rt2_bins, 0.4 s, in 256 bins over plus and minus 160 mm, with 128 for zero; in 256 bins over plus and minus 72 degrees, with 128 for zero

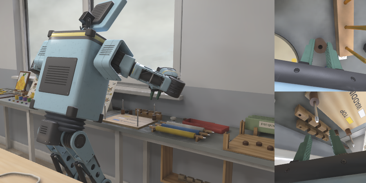R 505 -212 932, 25 43 -87, -85 52 2, 40. L 419 716 795, 24 -10 -97, -37 -93 0, 25. Base. Camera -1097 -1169 1274, 81 56 -16, 57 -82 1

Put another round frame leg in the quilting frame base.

0 128 128 128 128 128 128 163 128 128 189 128 128 128 255 128 128 128
